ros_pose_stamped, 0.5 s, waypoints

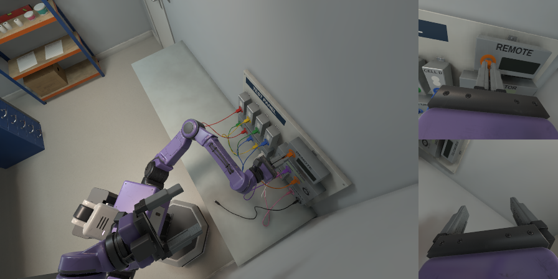R 397 54 787, 71 69 -15, -43 60 68, 94. L 642 380 393, 74 67 -3, 67 -74 0, 7. Base. Camera 510 17 1235, -21 41 -89, 97 23 -12
right_pose: {position: {x: 0.3972, y: 0.0544, z: 0.7867}, orientation: {x: -0.008, y: 0.759, z: 0.450, w: 0.470}}
right_gripper: {position: 0.0940}
left_pose: {position: {x: 0.6418, y: 0.3798, z: 0.3933}, orientation: {x: -0.670, y: -0.260, z: -0.648, w: 0.252}}
left_gripper: {position: 0.0067}
base: {forward: 0.0000, left: 0.0000, turn_left: 0.000}

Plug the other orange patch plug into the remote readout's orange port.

right_pose: {position: {x: 0.4058, y: 0.0616, z: 0.7842}, orientation: {x: -0.008, y: 0.762, z: 0.448, w: 0.468}}
left_pose: {position: {x: 0.6399, y: 0.3790, z: 0.3919}, orientation: {x: -0.671, y: -0.262, z: -0.646, w: 0.253}}
left_gripper: {position: 0.0000}
